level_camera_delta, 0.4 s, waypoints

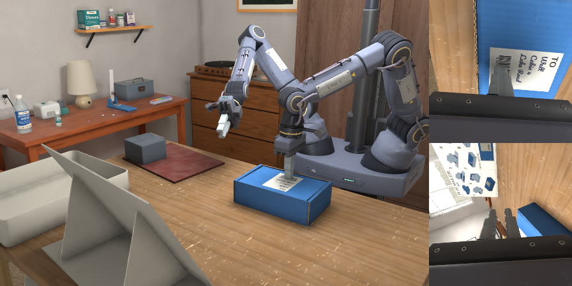R 16 393 1224, -26 40 -88, 25 91 34, 14. L 214 487 1098, 0 100 0, -60 0 -80, 0. Base. Camera 570, 0 33 94, 100 1 0

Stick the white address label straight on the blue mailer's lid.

R499500499500500500540 L500498500500500500540 B500500500
